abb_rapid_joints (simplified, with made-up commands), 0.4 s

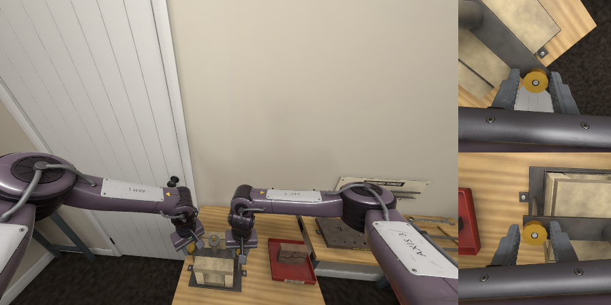R joints 81 26 -102 94 -75 -9 161, 454 -83 176, 0 0 -100, 6 100 0, 37. L joints 105 15 -136 92 -47 13 -162, 491 108 176, 0 0 -100, -53 85 0, 37. Torso joints 901. Base. Camera 147 -9 816, 86 -9 -51, -10 -99 0
T_ROB_R: MoveAbsJ [81.5,25.9,-101.7,93.9,-75.0,-9.1,160.8], v10, fine, tool0;
T_ROB_R: g_MoveTo 36.6;
T_ROB_L: MoveAbsJ [105.1,15.5,-136.5,92.4,-47.1,12.7,-162.3], v10, fine, tool0;
T_ROB_L: g_MoveTo 36.8;
Set_torso [901.0];
Set_base [0.0,0.0,0.0];

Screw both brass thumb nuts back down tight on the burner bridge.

T_ROB_R: MoveAbsJ [83.3,25.6,-104.1,94.2,-73.3,-7.5,143.3], v30, fine, tool0;
T_ROB_L: MoveAbsJ [102.9,17.5,-132.7,91.7,-50.9,11.0,-146.1], v40, fine, tool0;
T_ROB_L: g_MoveTo 36.2;
Set_base [0.0,-0.2,0.0];
